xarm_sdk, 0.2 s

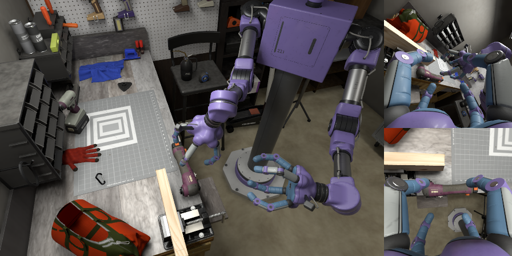R 763 -164 193, 16 -32 -93, -99 -9 -14, 125, tips 0 -72 178, 72 0 179, 0 72 179, -72 0 179. L 786 96 258, 27 -96 0, 19 5 98, 105, tips 0 62 179, 63 0 179, 0 -62 179, -62 0 179. Camera 1254 137 948, -58 -35 -74, -53 85 1
right.set_servo_cartesian([763.3, -163.7, 193.2, -171.4, -19.6, -87.7])
right.set_gripper_position(543)
right.move_thumb(0.0, -72.3, 178.4)
right.move_index(71.7, -0.1, 179.1)
right.move_middle(-0.4, 72.2, 178.6)
right.move_ring(-72.5, -0.3, 179.0)
left.set_servo_cartesian([786.3, 96.1, 257.7, 90.0, 11.3, 15.9])
left.set_gripper_position(455)
left.move_thumb(0.0, 61.9, 178.6)
left.move_index(62.5, 0.2, 178.6)
left.move_middle(0.3, -62.3, 178.6)
left.move_ring(-61.8, 0.4, 179.1)

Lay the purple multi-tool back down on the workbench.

finish()
